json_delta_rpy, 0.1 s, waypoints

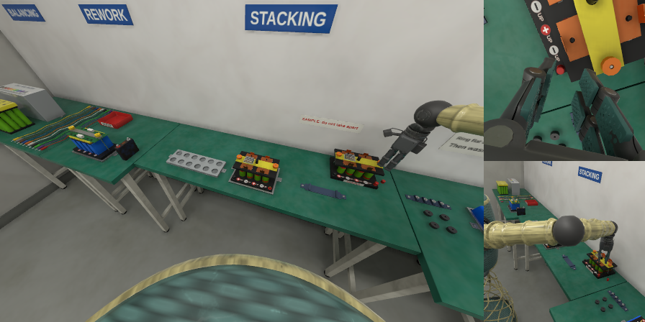R 722 -530 148, 0 1 -100, 67 -74 0, 32. Camera 131 12 643, 70 12 -70, 17 -99 0

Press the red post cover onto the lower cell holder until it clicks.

{"arm": {"position": {"x": 11.8, "y": -70.6, "z": -9.1}, "rotation": {"roll": -0.5, "pitch": 0.0, "yaw": 5.7}}}
